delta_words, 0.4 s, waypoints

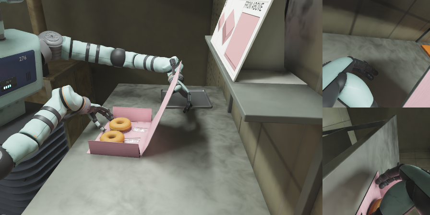R -219 465 822, 57 82 -7, 18 -3 98, 68, tips 10 -1 104, 15 80 105, 3 79 105. L 59 379 825, -45 38 -81, -86 -42 28, 69, tips 12 1 104, 18 -80 105, 4 -81 105. Base. Camera 1327, 0 43 90, 100 0 0

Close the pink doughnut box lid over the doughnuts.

R right 1 down 5 tipaway 0 close 1t504500500i502500500m500500500 L left 58 up 11 away 7 tipaway 4 cw 2 tipleft 8 open 1t500501501i500500500m500500500 B500500500
